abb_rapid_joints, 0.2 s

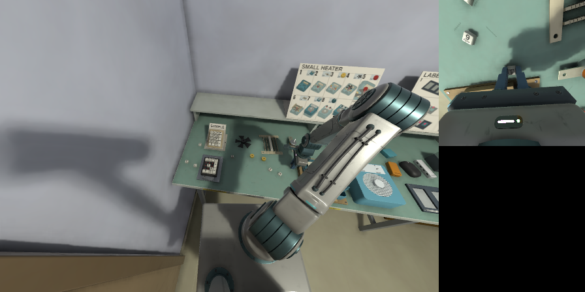R joints 49 46 15 114 -29 23 -90, 425 -274 16, 0 0 -100, 98 -21 0, 17. Torso joints 564. Base. Camera -2 151 767, 60 1 -80, 1 -100 0
MoveAbsJ [48.9,46.5,14.7,114.0,-28.7,22.7,-89.7], vmax, fine, tool0;
g_MoveTo 17.1;
Set_torso [563.5];
Set_base [0.0,0.0,0.0];

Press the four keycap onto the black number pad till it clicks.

MoveAbsJ [48.9,46.5,14.7,114.1,-28.7,22.6,-89.7], vmax, fine, tool0;
g_MoveTo 13.6;
Set_base [0.1,0.0,0.0];
